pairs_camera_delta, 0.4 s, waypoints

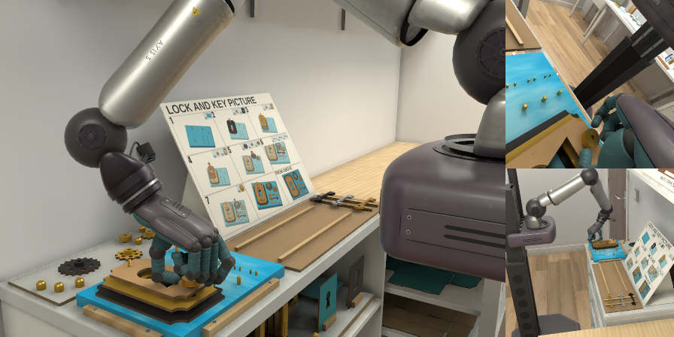R -84 163 657, 0 98 21, 99 3 -12, 19, tips 17 23 107, 17 70 108, 7 44 72, -10 40 63, -22 40 58. Base. Camera 346, 0 -98 -22

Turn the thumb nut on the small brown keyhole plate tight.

position x=+2 y=+0 z=+2 rotation rx=+0.0 ry=-24.2 rz=-4.9 grip=-1 thumb thumb_x=+0 thumb_y=+0 thumb_z=+0 index index_x=+0 index_y=-1 index_z=+0 middle middle_x=+0 middle_y=-1 middle_z=+2 ring ring_x=+0 ring_y=+0 ring_z=+3 little little_x=+0 little_y=+0 little_z=+2 | base forward=+0 left=+0 turn_left=+0.0
